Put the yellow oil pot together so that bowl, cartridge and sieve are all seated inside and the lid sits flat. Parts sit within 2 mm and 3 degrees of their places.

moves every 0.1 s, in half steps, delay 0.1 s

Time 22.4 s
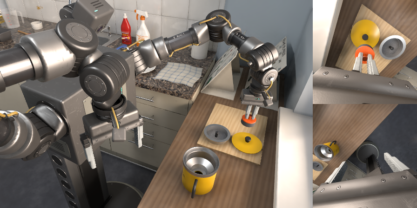C537 R477609346500600500416500446110e424539306 L600660441501600500401501516014e565577490

L408474414e487462457
L408476416e484460449
L408478416e486466445
L406482414e489478441
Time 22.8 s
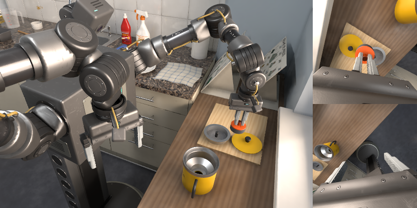C537 R477609346500600500416500446110e424539306 L583655425501600500401501516014e563570482

L406484414e489482435
L406488414e488486429
L408490416e484486425
L408490416
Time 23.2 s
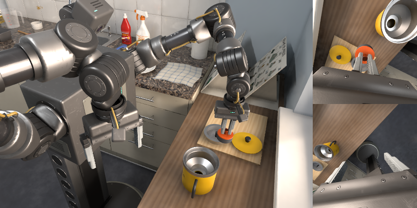C537 R476609346500600500416500446110e424539306 L565652409500600500401500516014e560566470

L412492419
L419494427
L433498439
L451500455
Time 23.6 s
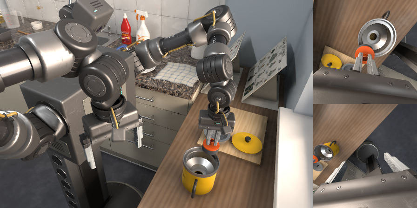C537 R476609346500600500416500446110e424539306 L549651394500600500401500516014e556565455

L471500475
L489500489
L498498498
hold
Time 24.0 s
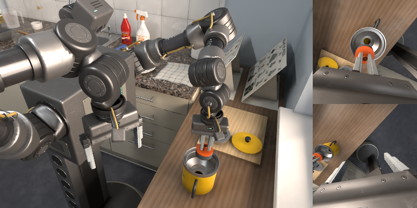C537 R476609346500600500416500446110e424539306 L544651389500600500401500516014e554565448

hold
hold
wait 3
L495508494
L492520487
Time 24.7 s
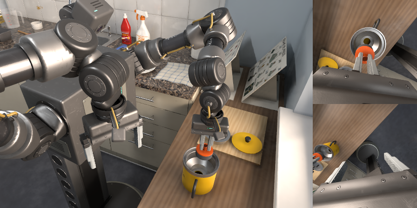C537 R476609346500600500416500446110e424539306 L544651389500600500401500516014e554565448

L488536481e501518474
L490550481e505528471
L492568487e511540473
L495578493e515550476
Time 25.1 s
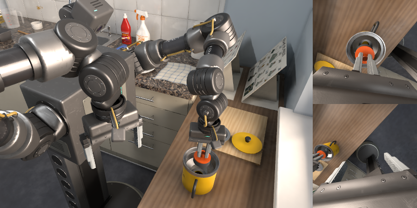C537 R476609346500600500416500446110e424539306 L542658386500600500401500516014e554568444

L498568498e514542484
L500546500
L500532500
L498530500
